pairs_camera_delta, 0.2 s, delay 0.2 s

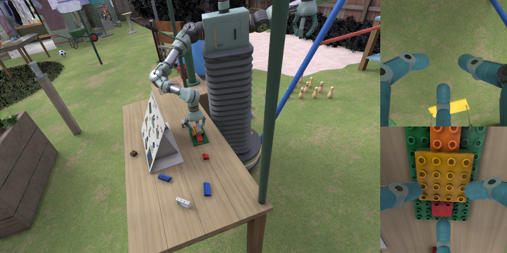R 45 22 1210, 16 79 60, 95 5 -32, 52, tips 0 -35 136, 29 17 136, -29 16 135. L 573 -473 1021, 16 78 60, -44 -49 75, 40, tips 0 28 147, 24 -14 147, -24 -14 147. Base. Camera 802, -16 -78 -60

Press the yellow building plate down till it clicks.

R: position x=-2 y=-2 z=+3 rotation rx=+0.3 ry=+0.2 rz=-0.3 grip=-8 thumb thumb_x=+0 thumb_y=+3 thumb_z=-3 index index_x=-3 index_y=-2 index_z=-3 middle middle_x=+4 middle_y=-2 middle_z=-2 | L: rotation rx=+0.0 ry=+0.1 rz=-0.1 grip=+1 index index_x=+1 index_y=+0 index_z=+1 middle middle_x=+0 middle_y=+0 middle_z=+0 | base forward=+0 left=+0 turn_left=+0.0
